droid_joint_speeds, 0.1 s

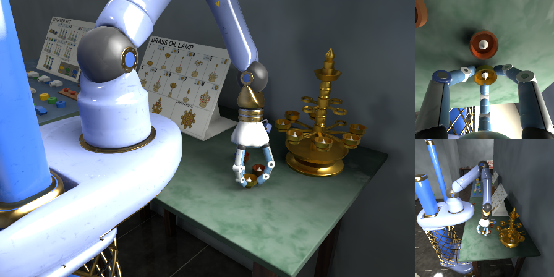R joints -10 51 -44 133 60 25 37, 295 -189 25, -18 -12 -98, -47 -86 20, 36, tips 0 -27 146, 23 14 146, -21 12 146. Torso joints 588. Base. Camera -351 -556 500, 71 55 -44, 61 -79 0

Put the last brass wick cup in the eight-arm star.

[-0.13, -0.10, -0.17, 0.04, -0.15, 0.11, 0.11, 0.85, 0.000, 0.000, 0.000, 0.000, 0.000, 0.000, 0.000, 0.000, 0.000, 0.000, 0.000, 0.000, 0.00]
